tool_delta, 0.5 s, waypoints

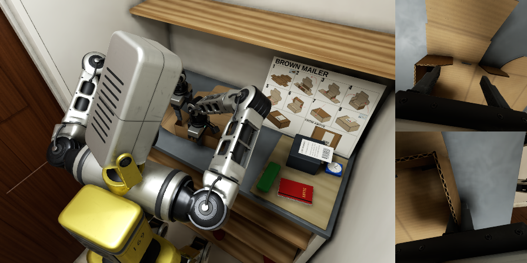R -33 822 703, 0 100 1, -45 1 -89, 3. L -99 752 832, 5 99 9, 44 -10 89, 82. Base. Camera 838, -4 73 68, 100 5 0

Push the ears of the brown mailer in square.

R500500515499500499497 L506573506504500501504 B500500500
